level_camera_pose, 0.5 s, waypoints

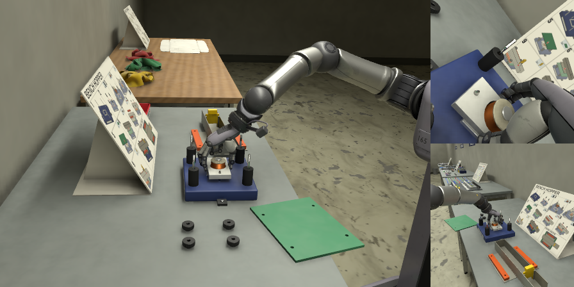R 24 472 995, 0 100 0, -99 0 -10, 50, tips 12 7 104, 20 70 105, 5 70 105, -9 32 50. Base. Camera 522, 1 38 92, 100 -4 0
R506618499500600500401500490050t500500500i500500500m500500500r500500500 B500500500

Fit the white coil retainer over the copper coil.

R506619499500600500401500490061t500492500i500508500m500507500r500500501
